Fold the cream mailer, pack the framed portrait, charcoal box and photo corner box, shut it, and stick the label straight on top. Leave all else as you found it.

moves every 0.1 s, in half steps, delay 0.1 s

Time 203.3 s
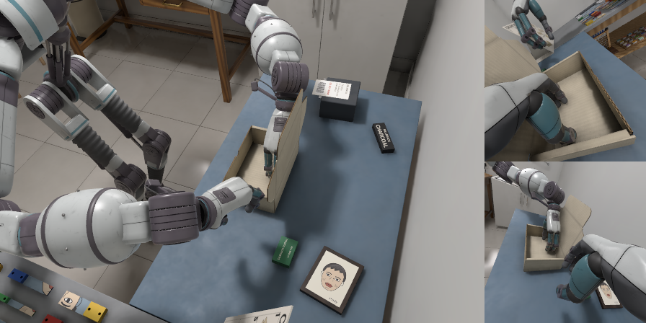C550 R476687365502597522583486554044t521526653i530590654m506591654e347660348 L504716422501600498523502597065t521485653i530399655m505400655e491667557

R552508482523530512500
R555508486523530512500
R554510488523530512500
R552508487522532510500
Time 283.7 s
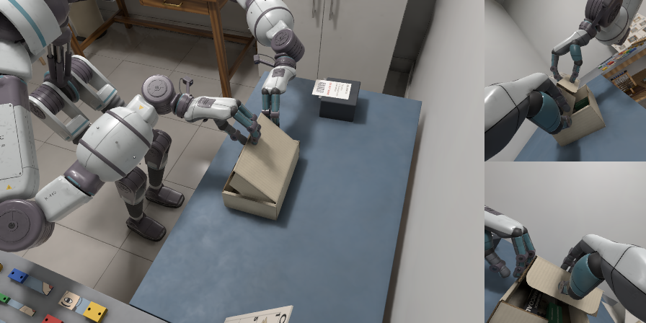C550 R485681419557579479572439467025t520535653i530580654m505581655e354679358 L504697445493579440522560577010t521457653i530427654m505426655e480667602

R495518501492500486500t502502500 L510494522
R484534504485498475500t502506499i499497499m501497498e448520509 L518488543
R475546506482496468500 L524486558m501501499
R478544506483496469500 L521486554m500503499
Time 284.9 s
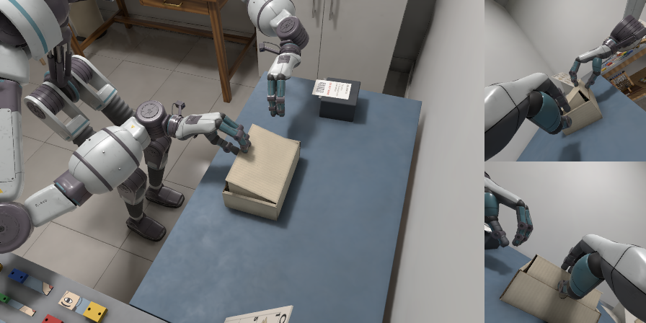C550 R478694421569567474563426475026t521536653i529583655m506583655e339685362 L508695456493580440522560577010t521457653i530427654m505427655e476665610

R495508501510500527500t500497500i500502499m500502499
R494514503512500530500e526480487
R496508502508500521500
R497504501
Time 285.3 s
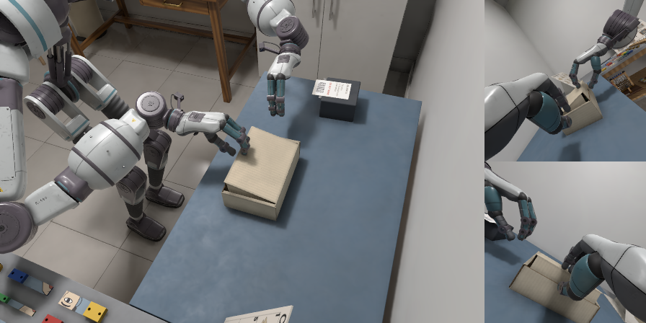C550 R476696422556580479575440471033t521533653i530585654m506587655e343682360 L508694456493580440522560577010t521457653i530427654m505427655e476665610

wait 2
Ri500499500m501498499
Rm501497499
hold
L500498500
hold
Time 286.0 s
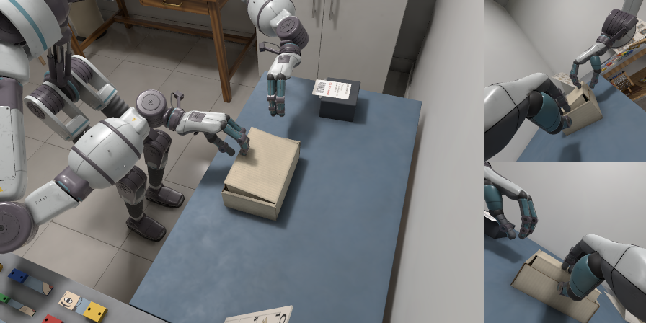C550 R476696422555581479576442470032t521533653i530585654m507586654e344681359 L508695456493580440522560577010t521457653i530427654m505427655e476665610

hold
Rm499497500 L499500502
hold
hold
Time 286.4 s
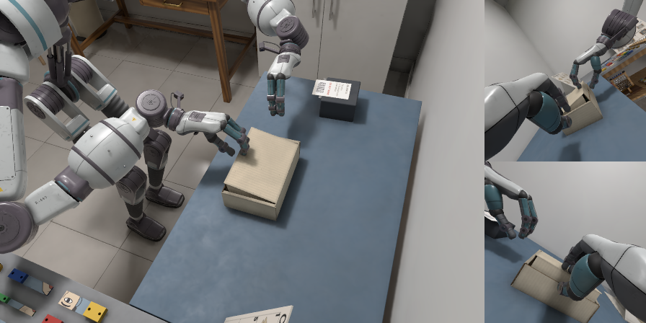C550 R476696422555581479576442470032t521533653i530585654m506585654e344681359 L508694457493580440522560577010t521457653i530427654m505427655e476665611

R498508499505502512500
R498516499508502521500m500497499
R497520501508502521500
R497522501505500515500
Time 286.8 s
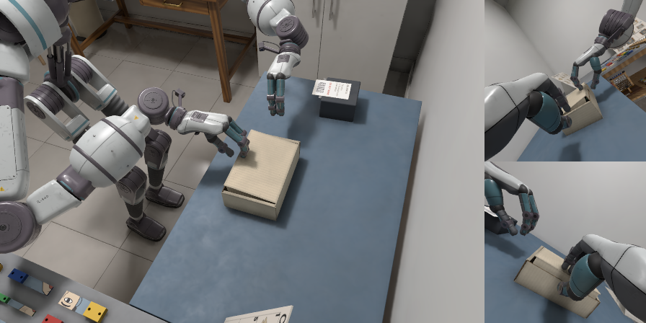C550 R476698422547586482580449468031t521533653i529585654m506585654e346680359 L508694457493580440522560577010t521457653i530427654m505427655e476665611

R496522502506500510500
R497520501505500508500
R499514502503500506500
hold
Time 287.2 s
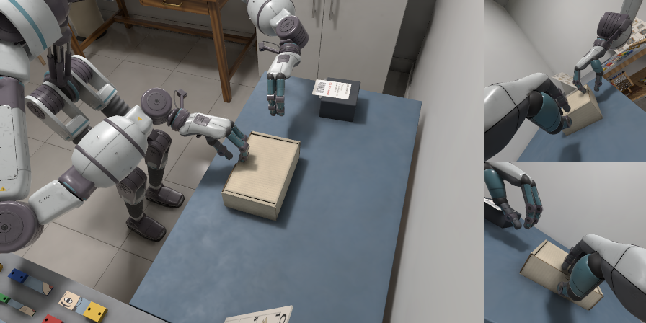C550 R475702422541590484583456467031t521533653i529585654m506584654e347680359 L508694457493580440522560577010t521457653i530427654m505427655e476665611

hold
R500504500m500499500
R500510500
R500514500
R500520500m501499500
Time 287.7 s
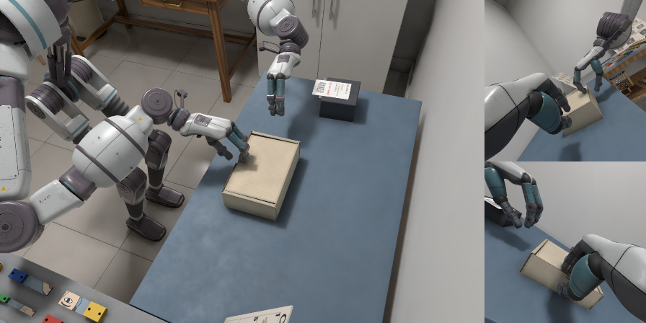C550 R475702422541590484584456467031t521533653i529585654m506584654e347680359 L508694457493580440522560577010t521457653i530427654m505427655e476665611

R502524501
R503530499m501498501
R503532499i500499500
R503534499
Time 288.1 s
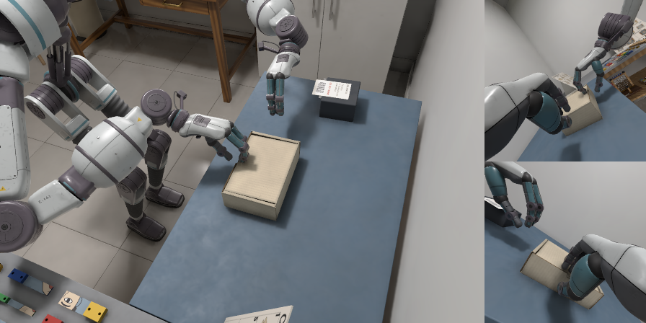C550 R474703422542589483583455467032t521533653i530585654m506586653e346681360 L508694457493580440522560577010t521457653i530427654m505427655e476665611

R504536500m500496502
R505538499i500497500
hold
Ri500496500m501495502
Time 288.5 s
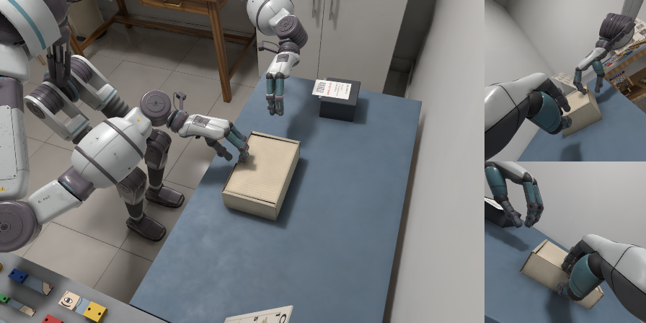C550 R474703422544588483582453467033t521533653i530586654m506587653e345682360 L507694457493580440522560577010t521457653i530427654m505427655e476665611

R505538499m501494502
hold
Ri500495500m501494502
Rm501493502
R505536499 L507502504498492499500t501504500i500496500m500496500
R504528498i499495499 L511502516495480497500t501508500i500493500m500493500
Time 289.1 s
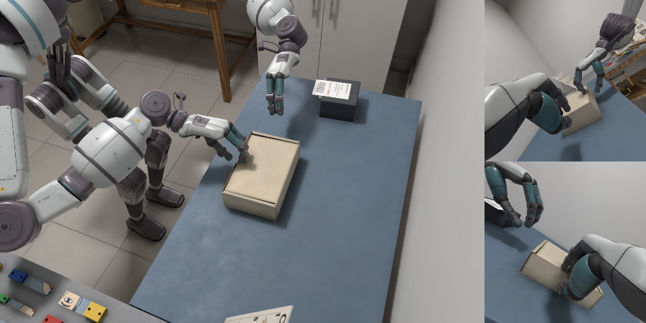C550 R474703422544588482582452467032t521533653i530585655m506586654e345682360 L507694457493580440522560577010t521457653i530427654m505427655e476665611

R504522498 L514502527489468496500
R504516498m500493501 L513502533487464495500t500504500e463488562
R501510498i500498499 L511502532486464496500e465484559
R501504498i500500499 L512500530487464495500i500499500
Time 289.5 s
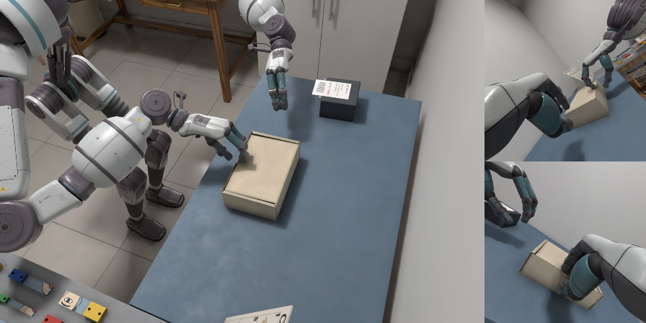C550 R474702422542589483583454467030t521533653i529581654m507585656e346682360 L510694462509575435507565576024t522465653i530420654m505420655e471664620

R502482492t500502501i501499501m499494499 L510500529487464495500
R502450485503496506500t501501500i501500501m499495498e510464478 L508500530487466495500
R504434477500488507500t501508498i501495499m500496497e505440464 L508500530487466495500
R508450470500476512500t500501500i500501500m500501500 L509500531487464495500
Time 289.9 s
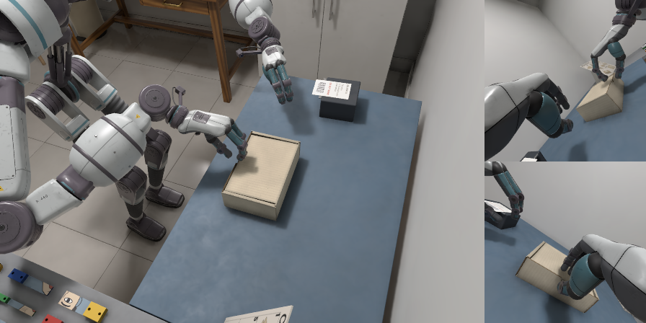C550 R475696420540590485585457468025t521534653i530580655m506580655e347679358 L513693469528568433492572569025t522465653i530419654m505420655e466657630

R512476460501468514500i500501500m500502500 L509500531487464495500
R515486451501466514500 L509502528487464495500
R516490449501464514500 L509504528489464496500
R516490449501464514500 L510502529489464496500
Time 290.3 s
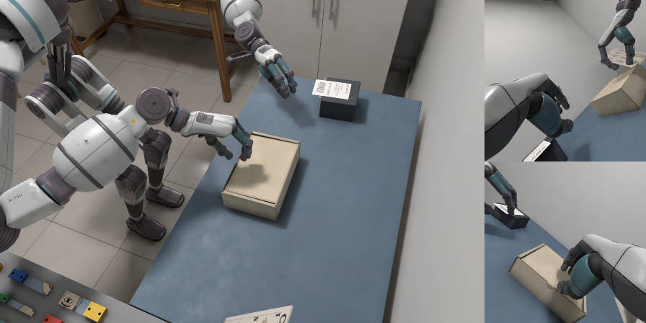C550 R477691413534594492593466488025t521535653i530580654m506581654e344664349 L516692475547561436478578558025t522465653i530419654m505420655e465652634

R516488449501464514500 L510502529487466495500
R516490449500464516500 L510502527488464493500
R519490448500466516500 L510500527487464495500
R519490448499466513500 L510500527487464495500
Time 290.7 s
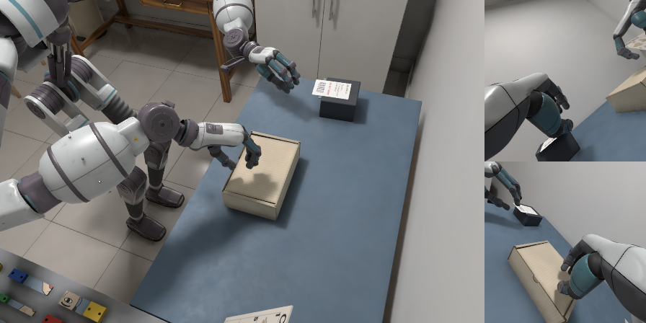C550 R479688403524597498596476512025t521535653i530580654m506581654e341650344 L519692482564554445468584545025t522465653i530419654m505420655e462656635

R519490448499466513500 L511502525487464495500
R517490447501466514500e526464492 L510502522490464494500
R518490450500464516500 L510504518490464494500
R518488450500464516500 L512504514487464495500
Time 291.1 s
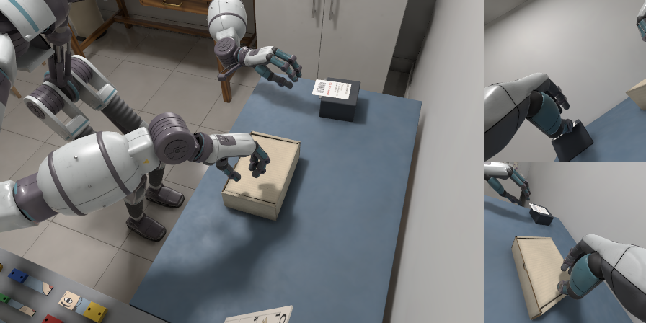C550 R483686393515599502593486535025t521535653i530580654m506581654e344643342 L521692488577547458462588529025t522465653i530419654m505420655e461663632

R518490455500466516500 L515512514489468496500
R519490453501466514500 L523518516491474495500
R519490453499466513500 L530534513495484497500
R517492452498464515500 L532548500e503522476
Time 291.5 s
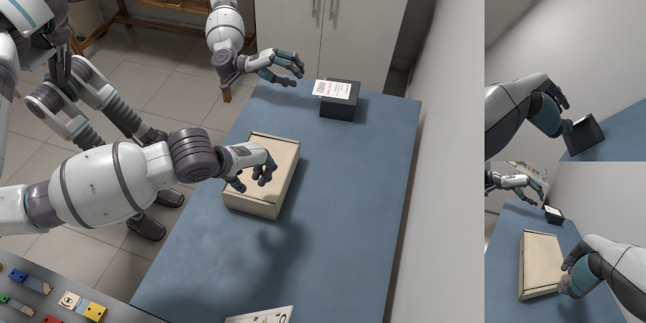C550 R486684383504600504582495556025t521535653i530580654m506581654e352641342 L525695492586542471460591514025t522465653i530419654m505420655e460673625

R512492463497472512500 L527546493
L516526493
R502500497
R497500501499500502500
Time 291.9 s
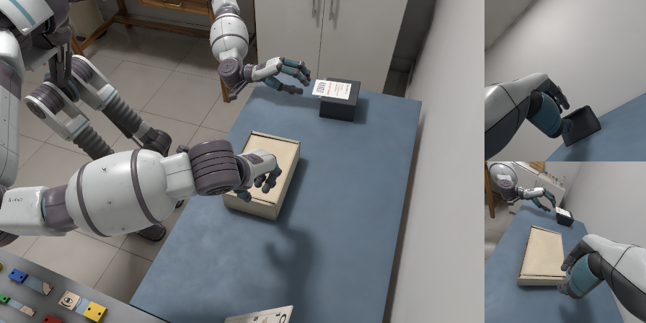C550 R488683377497600503573500569025t521535653i530580654m506581654e362641343 L530702491586542472460591513025t522465653i530419654m505420655e460677622

hold
R500502500
hold
hold
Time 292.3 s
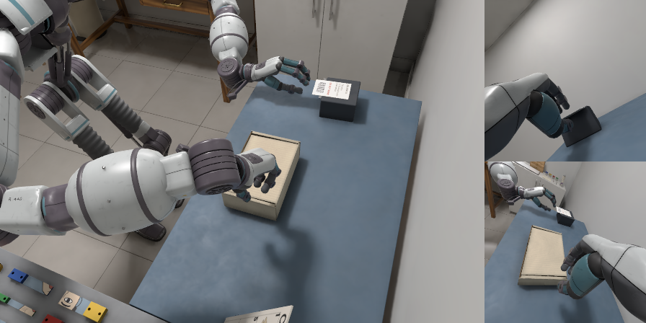C550 R488683377496600503573501569025t521535653i530580654m506581654e362641344 L530702491586542472460591513025t522465653i530419654m505420655e460676622

L520500493
L540500487
L546500485
L533500487
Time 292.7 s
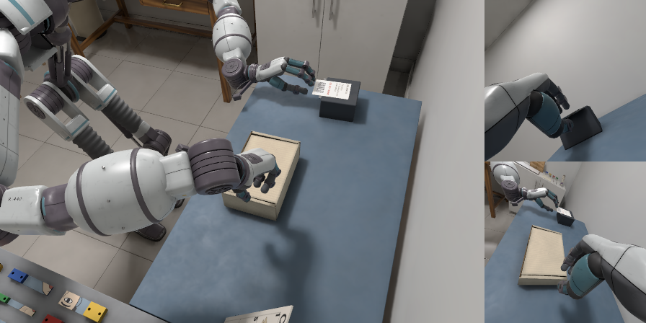C550 R488683377496600503573501569025t521535653i530580654m506581654e362641344 L535701490586542472460591513025t522465653i530419654m505420655e461677620

L527502490
L523500493
L516498496
L505494499
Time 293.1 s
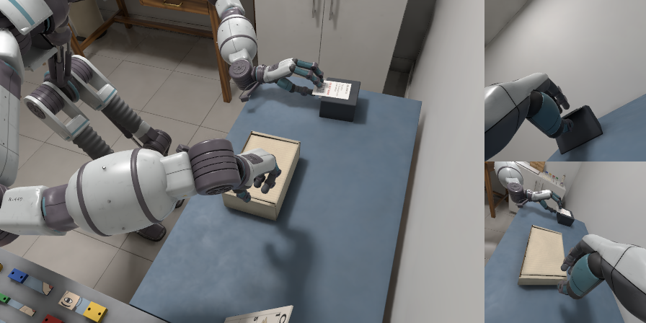C550 R488683377496600503573501569025t521535653i530580654m506581654e362641344 L540702488586542472460591513025t522465653i530419654m505420655e463677618

hold
hold
hold
Lt500497500i500502500m500504500
Lt500496500i500504500m500505500
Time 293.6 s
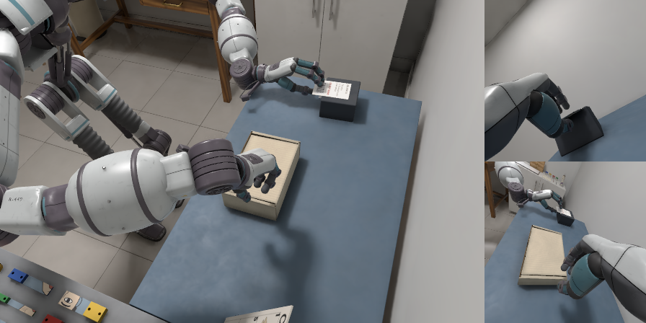C550 R488683377496600503573501569025t521535653i530580654m506581654e362641344 L540701488586542472460591513025t522465653i530419654m505420655e463677618

Lt500496500m500506500
Lt500496500i500504500m500506500
Lt500497500i500504500m500506500
Lt500497500i500504500m500506499
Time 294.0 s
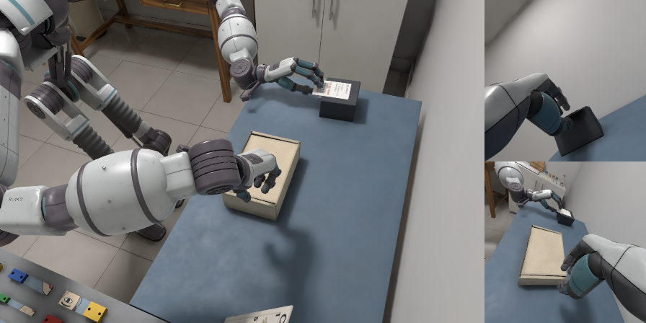C550 R488683377496600503573501569025t521535653i530580654m506581654e362641344 L540701488586542472460591513015t522460653i530423654m505427655e463677618

Lt500496500i500504500m500506499
Li500504500m500505500
Lt499496500i500504500
Lt499498500i500505500m501500500
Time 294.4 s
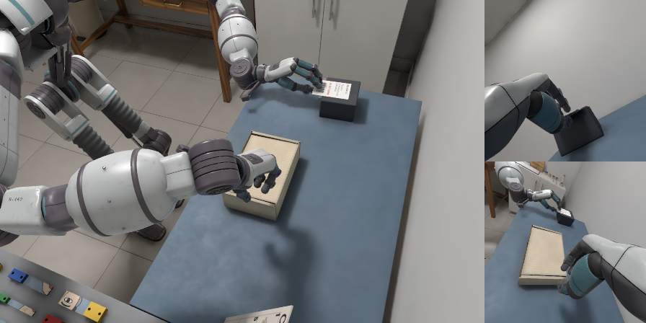C550 R488683377496600503573501569025t521535653i530580654m506581654e362641344 L540701488586542472460591513005t522456653i530429655m505434654e463677618

Lt500501500i500505500
Lt500499500i500501500m500501500
Lt501493498i500502498m500504499
Lt501486496i500506497m500505498
